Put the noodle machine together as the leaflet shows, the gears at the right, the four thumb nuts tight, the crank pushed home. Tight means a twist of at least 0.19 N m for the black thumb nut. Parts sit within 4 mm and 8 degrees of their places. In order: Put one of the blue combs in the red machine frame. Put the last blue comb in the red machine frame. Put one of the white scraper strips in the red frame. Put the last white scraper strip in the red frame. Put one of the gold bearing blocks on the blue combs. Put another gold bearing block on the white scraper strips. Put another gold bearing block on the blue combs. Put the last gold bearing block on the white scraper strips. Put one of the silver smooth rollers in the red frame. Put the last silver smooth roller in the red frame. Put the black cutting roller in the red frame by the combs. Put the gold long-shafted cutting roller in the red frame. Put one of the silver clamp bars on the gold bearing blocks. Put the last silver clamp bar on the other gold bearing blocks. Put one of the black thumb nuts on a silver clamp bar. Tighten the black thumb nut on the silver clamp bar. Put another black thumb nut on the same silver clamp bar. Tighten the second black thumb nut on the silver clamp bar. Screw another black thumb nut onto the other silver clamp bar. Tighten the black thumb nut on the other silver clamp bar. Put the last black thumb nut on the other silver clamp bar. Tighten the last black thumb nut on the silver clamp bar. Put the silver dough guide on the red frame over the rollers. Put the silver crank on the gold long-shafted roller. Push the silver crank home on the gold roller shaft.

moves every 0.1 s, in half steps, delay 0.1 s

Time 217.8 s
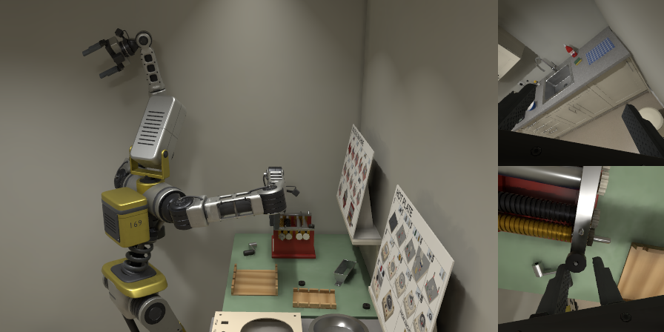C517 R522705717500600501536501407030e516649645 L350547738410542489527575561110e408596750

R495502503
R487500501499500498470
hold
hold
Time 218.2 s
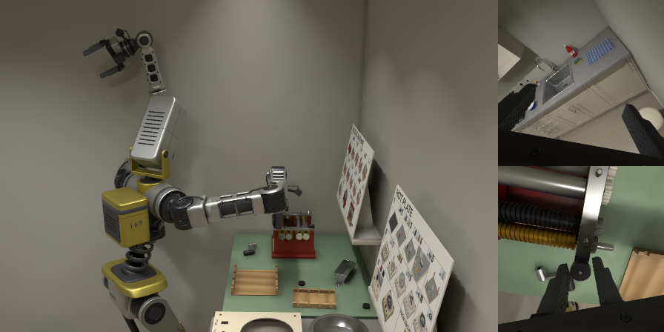C517 R524705719500600500535500406025e516649647 L350547738410542489527575561110e408596750

hold
hold
hold
R497500499500516500500
R497500499500530500500
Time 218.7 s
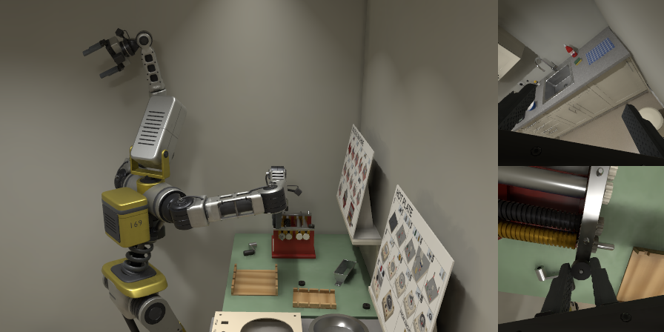C517 R524705719500600500534500406023e516649647 L350547738410542489527575561110e408596750

R497500499500536500500
R498500501500538500500e498492501
R498500501500538500500
R498500501501538502500
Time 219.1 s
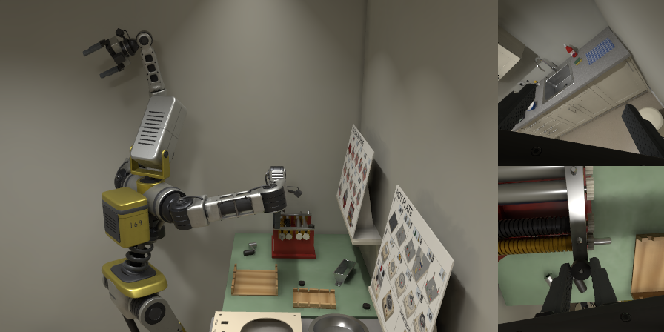C517 R524705719501600500509500400023e516648647 L350547738410542489527575561110e408596750

R500500500501538502500
R500500500500538500500
R500500500500536500500
R500500500498536501500
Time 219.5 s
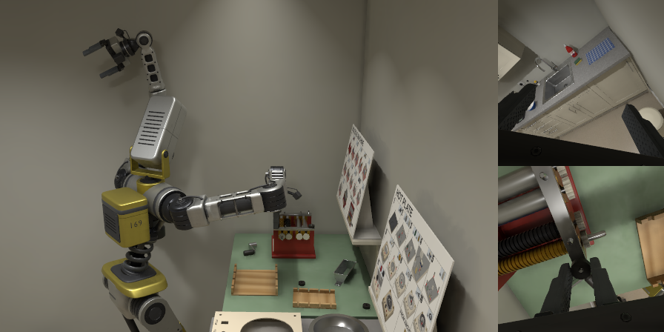C517 R523705719500600500482500402024e516647646 L350547738410542489527575561110e408596750

R501500502498536501500
R500500500500532500500
R500500500500520500500
hold
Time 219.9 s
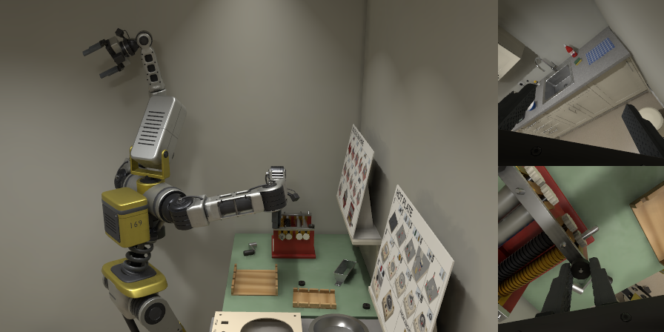C517 R523705719500600500458500409022e516647647 L350547738410542489527575561110e408596750

hold
R500500500500512500500
R500500500500526500500
R500500500500532500500
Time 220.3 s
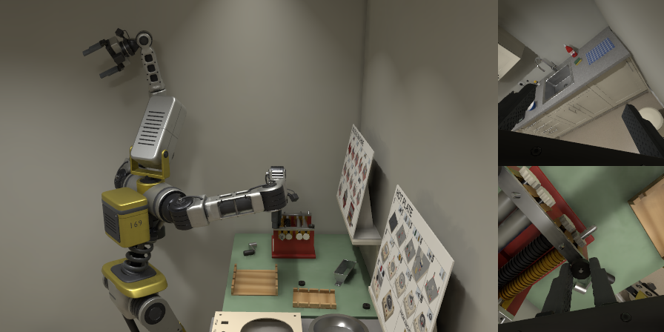C517 R523705719500600500452500412022e516647647 L350547738410542489527575561110e408596750

R500500500500532500500
R500500500500534500500
R500500500500532500500
R500500500500520500500e498492501
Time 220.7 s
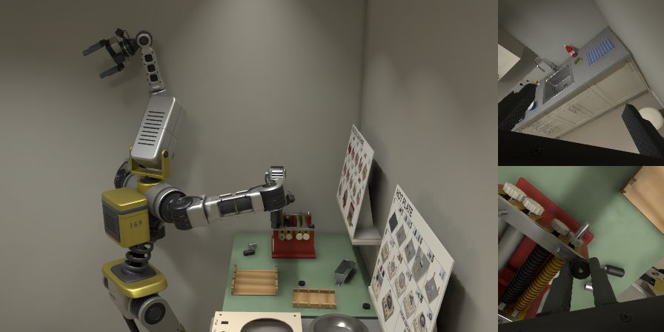C517 R523705719500600500433500425022e516647647 L350547738410542489527575561110e408596750

R502500499500510500500
hold
hold
R500500500500516500500
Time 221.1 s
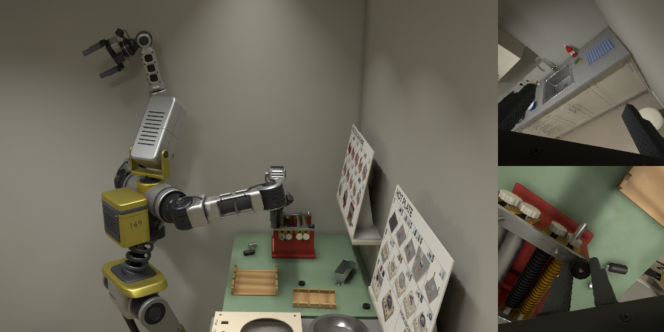C517 R523705719500600500430500429023e516646647 L350547738410542489527575561110e408596750

R500500500500528500500
R500500500498534501500
R500500500498534501500
R500500500500532500500
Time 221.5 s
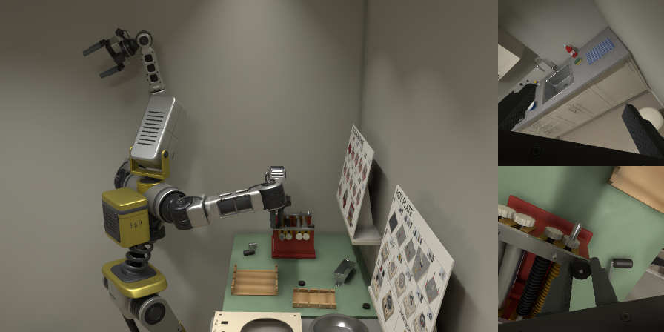C517 R523705719500600500417500444024e516646647 L350547738410542489527575561110e408596750

R500500500500530500500
R500500500500520500500
hold
hold
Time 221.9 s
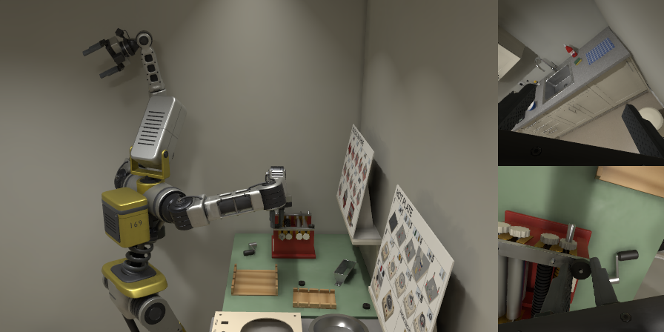C517 R523705719500600500409500458024e516645647 L350547738410542489527575561110e408596750

R500500500500500500515
R500500500500500500513
hold
hold
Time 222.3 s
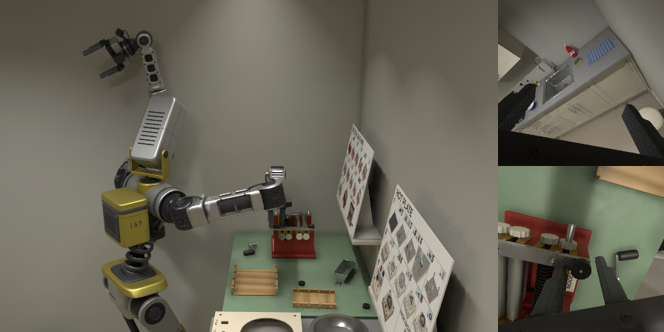C517 R523705719500600500409500458037e516645647 L350547738410542489527575561110e408596750

hold
R500494500
R502486499
R505480492
R506480480500502500504
R514492457
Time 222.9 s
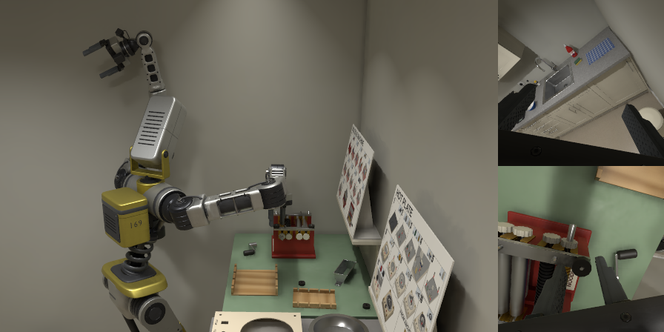C517 R524702718500600500409500458037e516645646 L350547738410542489527575561110e408596750

R523510434500502500505
R533528415
R537542403500502500505
R537548396500504500500e478526417
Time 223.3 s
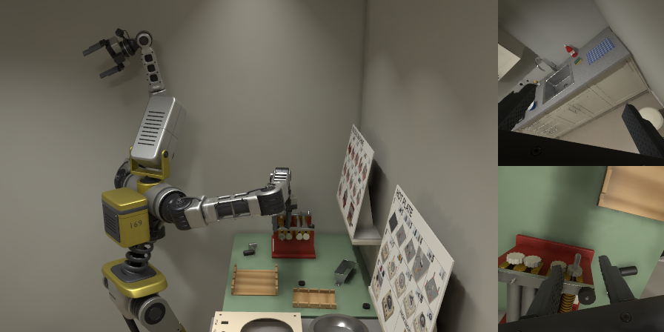C517 R529704704500600500408500460045e514647633 L350547738410542489527575561110e408596750

R537548396500504500504
R537546396
R537546398497504499504
R535542407
